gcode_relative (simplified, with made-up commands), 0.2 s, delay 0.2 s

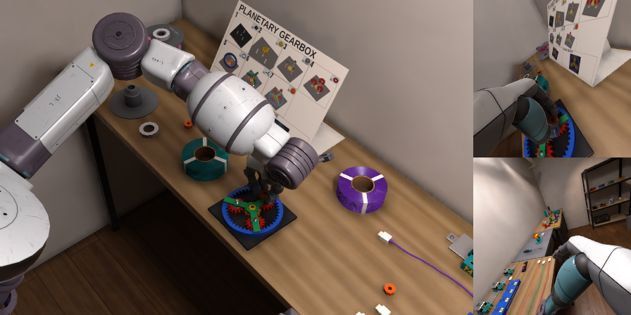R 646 -413 274, 77 14 -62, 16 -99 -2, 119, tips 21 -14 152, 30 130 154, 6 130 155. L 747 187 60, 1 0 -100, 17 -98 0, 17, tips 22 -39 153, 34 -76 154, 9 -76 154. Base. Camera 318 -625 1143, 27 63 -72, 92 -39 0

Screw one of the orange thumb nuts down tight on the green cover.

T2 G91 G1 X0.0 Y-0.1 Z-1.3 A0.0 B0.0 C0.0 S2.2
